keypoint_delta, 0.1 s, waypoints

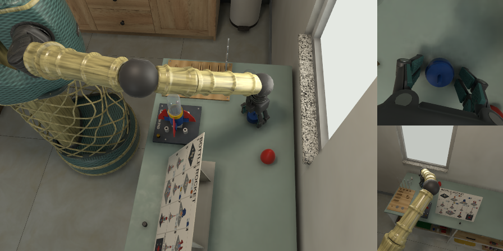R 209 1226 689, 0 100 0, 62 0 -79, 82. Base. Camera 1236, -5 88 47, 100 6 0

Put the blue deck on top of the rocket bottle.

R500500500519499476481500524 B500500500
